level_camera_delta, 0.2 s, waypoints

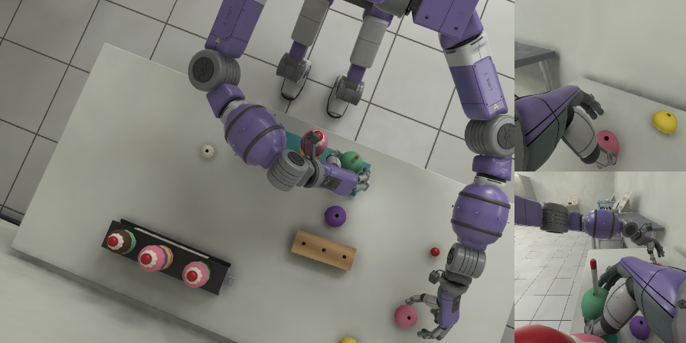R 217 1324 197, 35 82 46, 80 0 -60, 62, tips 15 8 124, 24 85 126, 6 86 125, -10 40 66. L 396 1443 -173, -53 82 -22, -39 -1 92, 66, tips 15 -6 124, 24 -87 125, 7 -87 125, -10 -40 66. Base. Camera 2256, 0 99 13, 100 0 0

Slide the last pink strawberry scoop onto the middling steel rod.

R483489478500500500501t500500500i500500500r500500500 L500500500500500500501t500500500i500500500m500500500r500500500 B500500500
